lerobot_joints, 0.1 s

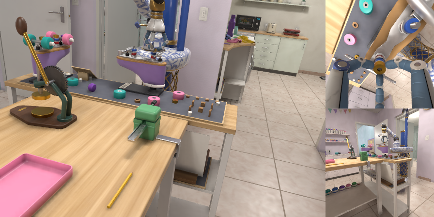R joints 33 44 78 104 -46 72 -130, 469 152 1010, -1 0 -100, -99 -13 0, 29, tips 0 -22 132, 19 11 133, -20 11 133. Torso joints 542. Base. Camera 1678 587 1246, -88 -26 -39, -32 94 10
{"j1.pos": 33.2, "j2.pos": 44.3, "j3.pos": 77.8, "j4.pos": 103.7, "j5.pos": -45.5, "j6.pos": 71.8, "j7.pos": -129.6, "grip.pos": 20, "thumb_x.pos": 0.0, "thumb_y.pos": -22.3, "thumb_z.pos": 132.1, "index_x.pos": 19.3, "index_y.pos": 11.5, "index_z.pos": 132.8, "middle_x.pos": -19.7, "middle_y.pos": 11.2, "middle_z.pos": 133.0, "t1.pos": 542.0, "forward.pos": 0.0, "left.pos": 0.0, "turn_left.pos": 0.0}

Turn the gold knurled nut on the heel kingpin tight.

{"j1.pos": 33.4, "j2.pos": 44.3, "j3.pos": 77.9, "j4.pos": 103.8, "j5.pos": -45.5, "j6.pos": 71.5, "j7.pos": -129.8, "grip.pos": 20, "thumb_x.pos": 0.0, "thumb_y.pos": -22.2, "thumb_z.pos": 132.1, "index_x.pos": 19.2, "index_y.pos": 11.4, "index_z.pos": 132.9, "middle_x.pos": -19.6, "middle_y.pos": 11.1, "middle_z.pos": 133.0, "t1.pos": 542.0, "forward.pos": 0.1, "left.pos": 0.0, "turn_left.pos": 0.0}
